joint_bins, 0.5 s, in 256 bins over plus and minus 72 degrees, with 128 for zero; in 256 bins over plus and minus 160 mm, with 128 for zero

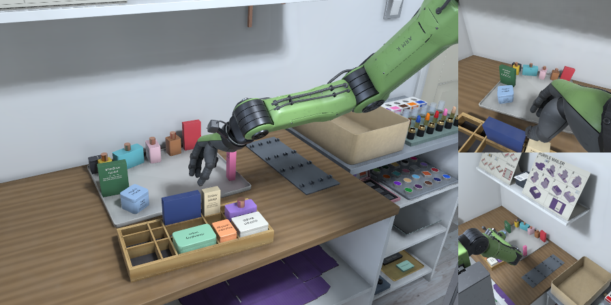R joints -3 39 93 -74 108, 449 -499 132, 38 0 -92, -5 -100 -2, 27, tips 14 26 125, 21 68 125, 4 68 125, -10 40 66. Torso joints 857. Base. Camera 769 292 662, -40 -78 -48, -90 44 2

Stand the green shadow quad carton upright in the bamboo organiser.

126 129 130 127 130 73 128 128 128 128 128 128 128 128 128 128 128 128 128 195 125 118
